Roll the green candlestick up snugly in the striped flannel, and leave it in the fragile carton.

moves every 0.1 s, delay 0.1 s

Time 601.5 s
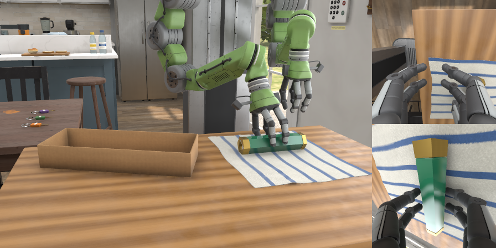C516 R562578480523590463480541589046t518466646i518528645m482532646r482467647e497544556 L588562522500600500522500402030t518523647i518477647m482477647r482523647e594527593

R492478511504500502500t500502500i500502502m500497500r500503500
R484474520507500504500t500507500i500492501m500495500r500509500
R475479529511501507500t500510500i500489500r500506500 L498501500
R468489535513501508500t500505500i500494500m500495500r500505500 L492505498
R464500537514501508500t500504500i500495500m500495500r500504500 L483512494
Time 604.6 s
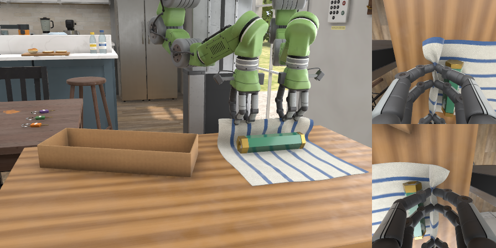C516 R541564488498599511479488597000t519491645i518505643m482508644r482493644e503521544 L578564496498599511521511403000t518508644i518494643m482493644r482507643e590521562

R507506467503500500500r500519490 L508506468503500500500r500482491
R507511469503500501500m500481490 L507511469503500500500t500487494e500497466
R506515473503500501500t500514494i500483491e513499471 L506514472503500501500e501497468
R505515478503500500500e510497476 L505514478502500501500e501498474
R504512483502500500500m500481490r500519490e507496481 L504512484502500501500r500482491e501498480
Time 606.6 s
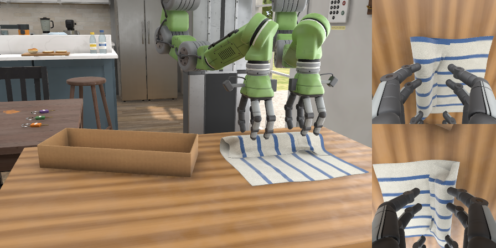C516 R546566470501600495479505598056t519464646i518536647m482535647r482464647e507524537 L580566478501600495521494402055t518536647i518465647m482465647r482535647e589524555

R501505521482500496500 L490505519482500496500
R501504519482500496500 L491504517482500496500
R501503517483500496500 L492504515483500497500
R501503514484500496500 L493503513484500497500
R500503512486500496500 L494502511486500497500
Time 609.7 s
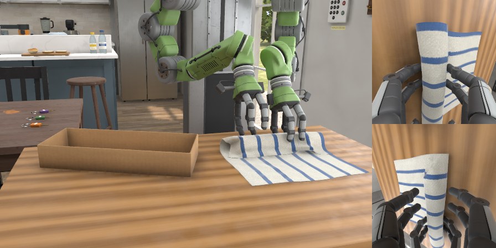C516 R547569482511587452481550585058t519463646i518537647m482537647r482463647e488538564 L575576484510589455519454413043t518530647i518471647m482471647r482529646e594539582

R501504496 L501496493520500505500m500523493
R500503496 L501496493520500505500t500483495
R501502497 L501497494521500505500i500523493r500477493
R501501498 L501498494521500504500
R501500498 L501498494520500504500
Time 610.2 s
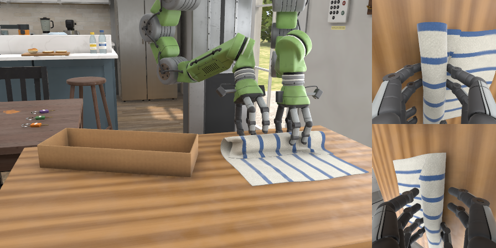C516 R547570480511587452481549585058t519463646i518537647m482537647r482463647e489538563 L576575482502599489521489403043t518529647i518471647m482471647r482530646e589531562

R500501496 L502499495520500505500
R501504495 L502500495520500505500
R502507494e502502498 L502501495520500505500e500469458
R502509493t500503500i500497500m500497500r500503500e504502497 L501501495520500504500e500469456
R502510492t500508500i500495500m500492500r500508500e504502497 L501502495520500504500
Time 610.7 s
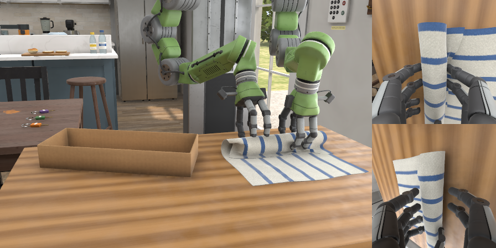C516 R548572477511587452481549585058t519463646i518537647m482537647r482463647e491539562 L576576479495597525521526406043t518529647i518471647m482471647r482530646e588519540

R501510493t500510500m500495500r500505500 L501503495518500504500t500484495m500522493r500478493
R501507495t500505500i500495500m500495500r500505500 L502499496511500503500t500489497i500516496m500515496r500485496
R501505498502500500500t500501500i500495500m500495500r500505500 L501495498503500501500t500500499i500503499m500502499r500498499
R501501498508500502500i500495500 L501493499492500498500t500507500i500493500m500493500r500507500
R501498497516500503500t500504499i500496499m500496499r500504499 L500490499484500496500t500508500i500492500m500491500r500508500
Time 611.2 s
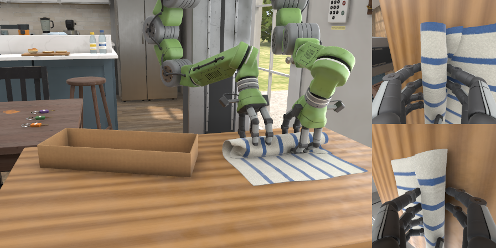C516 R549576473511587452481549585047t519468647i518531647m482530647r482468647e493540560 L577576477490587548519549415044t518530646i518470647m482471647r482530646e588509523

R501495495520500504500t500511497i500487496m500487496r500515496 L501488501480500496500t500507500i500491500m500491500r500508500
R502495495520500505500t500518495i500477493m500477492r500524493 L501487501480499496500t500503500i500496500m500496500r500504500
R502496494520500505500t500520495i500474492m500473491r500527492 L500490502480499496500
R502497494520500504500 L498493504480500495500
R501498494520500504500 L498497505480500495500
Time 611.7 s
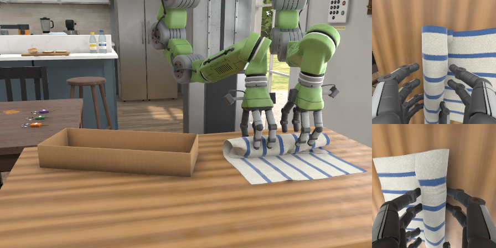C516 R550576472504598482479519596044t519469646i518529646m482529646r482470646e504534544 L577571476496598518522518404060t518538646i518463647m482462647r482538646e588517541

R501499495520500505500 L498499505480500496500
R501500495521500505500t500519494 L499502505480500496500
R501501495521500505500 L499505505480500495500
R501502494520500504500 L500509503480500495500
R501502495520500504500 L500512501480500496500t500497500i500503500m500503500r500497500
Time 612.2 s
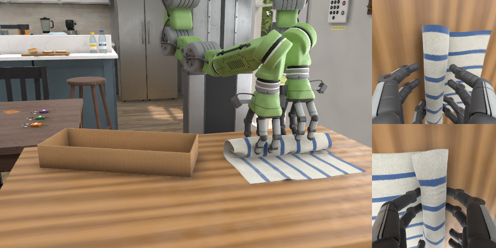C516 R550575469496598518479481596043t519470646i518529646m482529646r482470646e514521524 L577571477504598482522481404059t518538646i518463647m482462647r482538646e589529561

R501503495520500505500e518469457 L500512499480500496500t500492500i500508500m500508500r500492500
R501503496519500505500r500526492e517474458 L500510498481500496500t500498500i500502500m500503500r500498500e504511519
R500500497512499503500t500513497i500482495m500481495r500519495e511485473 L500507498488500497500t500493499i500511498m500511498r500489498e505508519
R500497498503500500500t500501499i500497499m500496499r500504499 L500503498t500497500i500504500m500504500r500497500e502503506
R499494499492500498500t500493500i500507500m500507500r500494500 L501499497506501502500t500496500i500505500m500505500r500496500e496498485
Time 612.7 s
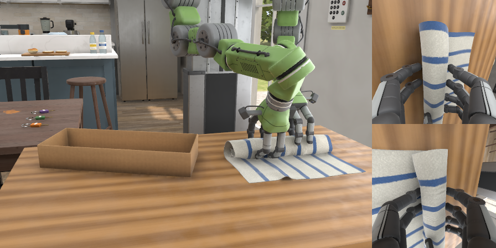C516 R551576467490587548481450585043t519470646i518529646m482529646r482470646e522509505 L577576475511588453519452414049t518533646i518468646m482468646r482533646e592537577

R499490500484500497500t500492500i500509500m500509500r500492500 L501496496515501503500t500496501r500501501
R499488500480500496500t500493500i500510500m500510500r500492500 L501494495520500504500t500496499i500506499m500507499r500493499
R500488501479500495500t500497500i500505500m500505500e486514536 L501494494521500504500t500488497i500517496m500517495r500483496e495491472
R500490502480500495500i500501500m500501500r500499500 L501495494521500505500t500481494i500526491m500526491r500473492
R500493504480500496500t500501500 L501497494521500505500i500527491m500527490
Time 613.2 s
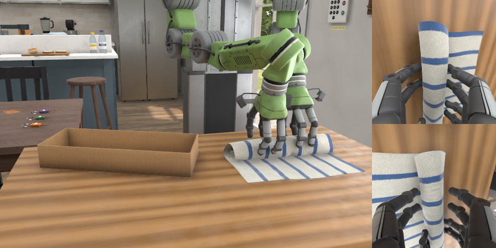C516 R551572466495597525479475595060t519462646i518538646m482538647r482462646e517515518 L578575474506596474521474406044t518530647i518471647m482471647r482531646e589533563

R499497505480500496500 L501497493521500504500m500527491e497472455
R499499506480500496500r500501500 L501498494520500504500
R498502505480500496500 L501498495520500505500
R499506505480500496500e483528533 L502500495520500505500
R499509503480500495500 L502500494520500504500
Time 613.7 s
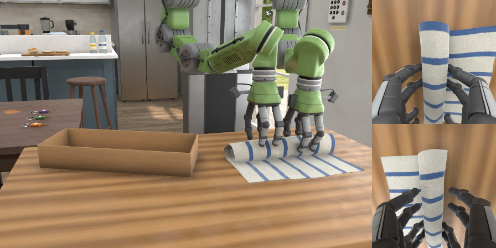C516 R551570466502599489479511597059t519463646i518537646m482538647r482462646e509526537 L578575471498599511521511403043t518530647i518471646m482472646r482531647e588521541

R500511501480499495500t500502500i500498500m500497500r500503500 L501501494520500504500
R500511499480500495500t500508500i500492500m500492500r500508500 L501501494520500504500
R501511499481500496500t500501500i500498500m500498500r500502500 L501502495518500504500i500526492m500526492
R501507499487500497500t500507499i500489498m500489498r500511498e490508514 L501499496511500503500t500487497i500518495m500518495r500481495e502488470
R500504499t500504500i500497500m500496500r500504500e496501506 L501497498t500498499i500503499m500503499r500495499e501498487
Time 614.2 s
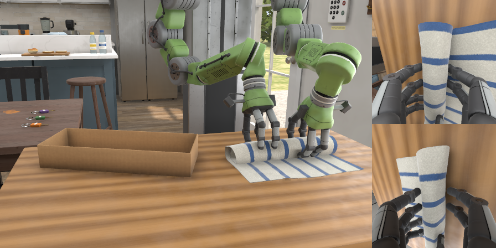C516 R551576465510589456481545587050t519467646i518533646m482533647r482467646e499537553 L579576469490589545519546413043t518530647i518471646m482472646r482531646e589508517

R500502500i500496500m500495500 L501497499500500500500t500506500i500493500m500492500r500505500e500501497
Rt500504501i500497501r500500501 Lt500507500i500491500m500490500r500507500
Rt500503499i500496500m500495499r500505499 Lt501507500i500490500m500490500r500507500
Rt500511497i500486497m500485496r500516496 Lt500503500i500495500m500495500r500504500
Rt500518495i500477493m500476493r500525493 Lm500499500r500501500
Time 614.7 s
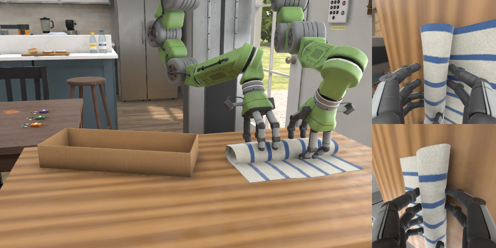C516 R551576465511587451482550585045t519468647i518529646m482530647r482467647e497538554 L579575468489587548519550415057t518537647i518464646m482464646r482537647e589508514

Rt500520495i500475492m500474492r500527492
hold
R500500500503500501500 L500498501497500499500
R500499498510500503500 L500495500490500498500
R500497496517500504500 L500491500484500497500
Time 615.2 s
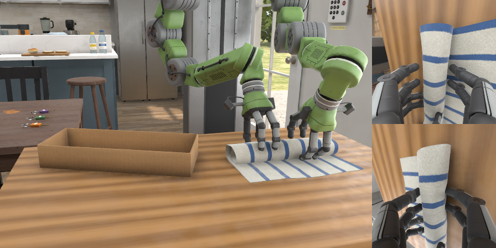C516 R551576464511587452481549585044t519469646i518529646m482529646r482469646e498538554 L579575468490588547519548415060t518538646i518462646m482462646r482538647e589508514

R501496495521500504500e514490478 L500488501481500496500e498515537
R501495495521500504500e524483459 L500487502480500495500e498515538
R502496494522500505500 L499490503480500495500e498520538
R502497494521500505500 L499494504480500495500e499524537
R502498494520500505500m500474491 L499498505480500496500e499525538
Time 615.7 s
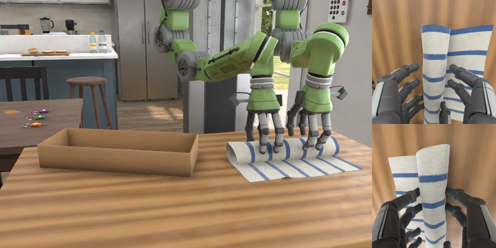C516 R551575462504599483479517596044t519469646i518529646m482529646r482469646e509530536 L579570467497599516522517404060t518538647i518462646m482463646r482538647e588517533

R501499494520500505500 L499500506480500496500
R501500495520500505500 L499503506480500496500
R501501495520500504500 L499506504480500495500
R501501495520499504500 L499510502480500495500
R501502494520500504500 L499512501480500495500t500496500i500504500m500504500r500496500
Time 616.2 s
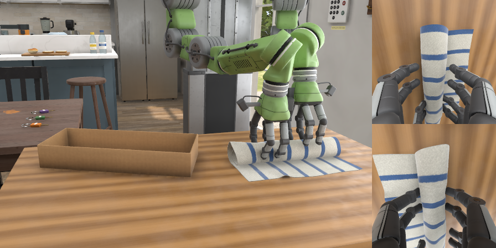C516 R552575460496598519479480596044t519469646i518529646m482529646r482469646e518517516 L579571468505598480521480404060t518538647i518462646m482463646r482538647e588530554

R501503494520500505500e518477454 L500512499480500496500t500491500i500509500m500509500r500491500e502513521
R501503495518500504500t500518495m500475492 L500510498482500497500t500497500i500504500m500504500r500496500
R500500497510500502500t500511497i500485496m500485496r500517496 L501506499489501498500i500501500m500500501r500499500
R500497499500500500500t500500499i500499500m500500499r500502500 L501502499498500500500t500496500i500503500m500503500r500496500
R500494499490500498500t500494500i500508500m500508500r500494500e499502505 L501498497509500502500i500505500m500505500e496500477
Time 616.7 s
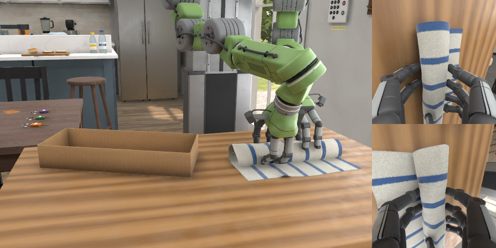C516 R553576458490587549482450585044t519469646i518529646m482529646r482469646e526505495 L579576466511587453519451415050t518533647i518467646m482468647r482533647e590538570

R500490499483499496500t500493500i500509500m500509500r500493500e488520531 L500495495516500503500r500495500
R499487500479499495500t500493500i500509500m500509500r500493500e485527539 L500494494519500504500m500504499r500496499e496492472
R499488502479500495500t500497500i500504500m500504500r500497500 L501494494520500504500t500490497i500514496m500515496r500486496
R499490503480500495500t499500500i500501500m500501500e486519536 L501495494521500504500t500483495i500524493m500524493r500476493e498485470
R499494505480500496500t500501500i500499500 L501496493521500505500t500481494i500527491m500528491r500473491
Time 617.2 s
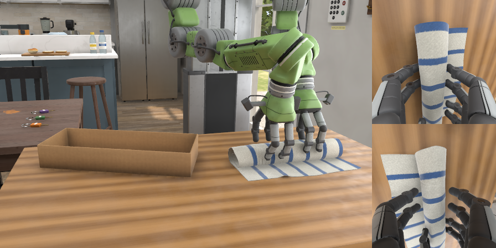C516 R553571456495597523479476595061t519461646i518538646m482538646r482462646e520514510 L580576465506597475521475406045t518530647i518469647m482469647r482530647e588534554

R499497505480500496500 L501498493521500505500
R499500505480500496500 L502497493521500504500m500527491e501466453
R499503505480500496500 L502499495520500504500e501467456
R499506505480500495500 L501500495520500504500e502466455
R499510503480500495500e490518520 L501501495520500505500e503469453
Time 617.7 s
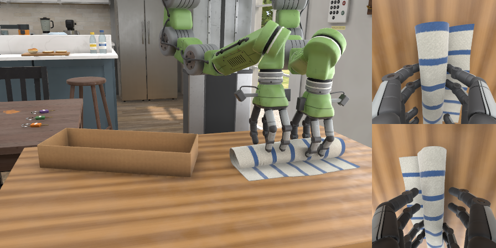C516 R553570457503599488478513597059t519462646i518538646m482538646r482462646e512526529 L580575462498599512522512403044t518529647i518470646m482470646r482530646e588520531

R500511501480500495500t500504500i500496500m500496500r500504500e491507517 L501500495520500505500e503470452
R500511500480500495500t500509500i500491500m500491500r500509500e490502518 L501502495519500504500e503475452
R500510500481500495500t500503500i500496500m500496500r500505500 L502502495517500504500i500526492
R499507499487500497500t500501500i500499500r500501500 L501499496510500502500t500487496i500519495m500519495r500481495
R500504499496500499500t500504500i500496500m500496500r500504500e496504506 L501496498502501500500t500499499i500504499m500504499r500496499e501497491
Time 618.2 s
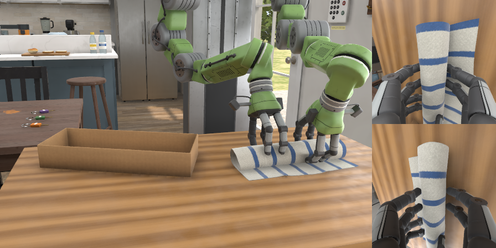C516 R553576456510589456481545587048t519468646i518532646m482532646r482468647e503534546 L581576460490588546520547414044t518530647i518470646m482470646r482530646e590506507

R501499497507500502500t500504500 L500493498491501498500t500507500i500494500m500494500r500506500
R501496496515500504500t500505500 L501491499483500497500t500508500i500492500m500492500r500508500
R502494495519500504500i500495499m500496499r500505499 L501487500480500496500t501508500i500491500m500491500r500508500
R502494494520500504500t500510497i500484496m500485496r500515496 L500487502480500496500t500503500i500496500m500495500r500505500
R502494494521500505500t500517495i500475492m500475492r500525492 L499489503480500495500m500499500r500501500
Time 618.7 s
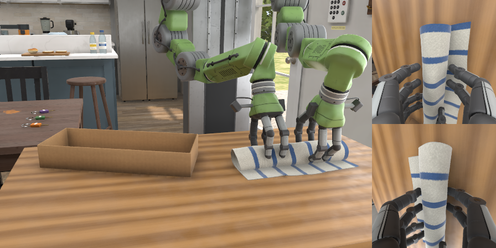C516 R553576454507594468480533592045t519470647i518531647m482531647r482469647e507530539 L581573458493595532520533408058t518537646i518464646m482464646r482536647e589511515

R501496494521500505500t500519494i500472491m500473491r500527491 L499494504480500495500t500499500
R501497494520500504500 L499497505480500495500
R501498494520500504500 L499499506480500496500
R502498495520499504500m500474492 L499502506480500496500
R502499494520499505500 L499506505480500496500
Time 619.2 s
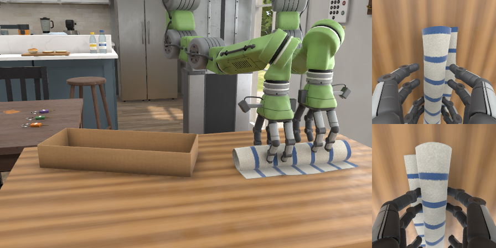C516 R554575452500600504479496598044t519470646i518530646m482530646r482469646e517518517 L581570458501600496522496402059t518538646i518462646m482462646r482538647e588525536

R501500494519500505500 L500510503481500495500
R501500494519500504500 L500511501481500495500t500497500i500502500m500503500r500497500
R501500495516500503500 L500509500484500496500t500492500i500508500m500508500r500492500
R501500496512500503500 L499507500487500498500t500497500i500504500m500504500r500496500
R501501497510500502500 L499506499489500498500t500491498i500514497m500514497r500485497
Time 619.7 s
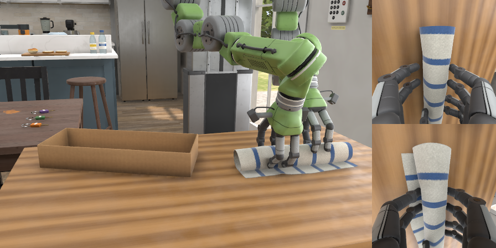C516 R554576450492592538480461590044t519470646i518530646m482530646r482469646e526503494 L581574458509593464520463409055t518535646i518464646m482465646r482535647e588539554

R500500498508500502500t500518495i500474492m500475492r500526492 L500505500490500498500t500484496i500523494m500523494r500476494
R500498499504500501500t500510497i500483496m500484496r500516496 L500504499494500499500t500481495i500525493m500525493r500473492
R500497499500500500500t500499499i500498499m500499499r500502499 L500504499499500500500
R500495498495500499500t500493500i500506500m500507500r500494500e495522511 L501502498505500501500t500481495m500524493
R500493497491500498500t500492500i500508500m500508500r500493500e491530522 L501501497510500502500e498494478
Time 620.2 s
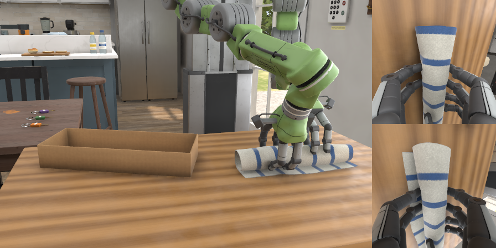C516 R555576448490587548481451585045t519470646i518530646m482530646r482469646e530497485 L581576457511587452519451415045t518532646i518471645m482471646r482532646e589542560

R500492499488500497500i500509501m500508501r500492501 L501500496512500502500
R500490499486500497500i500504500m500504500r500496500 L501498495514500503500
R500487499483500496500t499500500i500501500m500501500r500499500 L502497495517500504500
R500488500481500496500r500501500 L502497494520500505500
R499493503481500496500 L502497494521500505500r500474492
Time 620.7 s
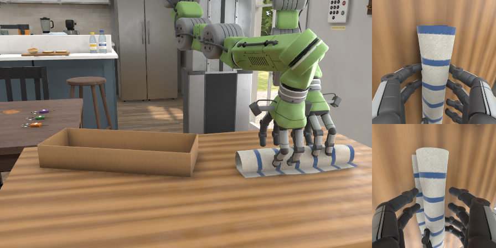C516 R555571446495596527479472594060t519462646i518538647m482538646r482462647e525511498 L582575455507596472521471407045t518532646i518470645m482470646r482531646e588537546

R499498504481500496500 L501498494521500505500
R499500504480500496500e487528535 L501499494521500505500i500524493m500525492e501481473
R499500504480500496500 L501500494521500505500
R499500505480500496500 L501501494521500505500e503461452
R499500503483500496500e488525529 L502502493519501505500t500484496i500521495m500521494r500478494e504456455
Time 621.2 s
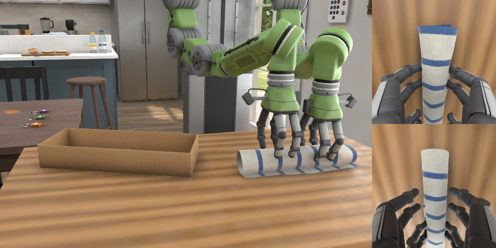C516 R555570446502600492479508597059t518463646i518538647m482538646r482463647e518526517 L582575452499600508522508403045t518532646i518470645m482470646r482531646e588523524

R500501502488500497500e494513513 L502503491516501504500t500494499i500508499m500508498r500491498e504463458
R500501501491500498500 L503504489514500503500t500505500i500494501m500495500r500504500
R500500500494500498500 L503503492509500502500t500508501i500490502m500491501r500509501
R500501500497500499500 Lt500510500i500489501m500490500r500511500
R500499501 L500500500500500501500t500506500i500493500m500493500r500509500
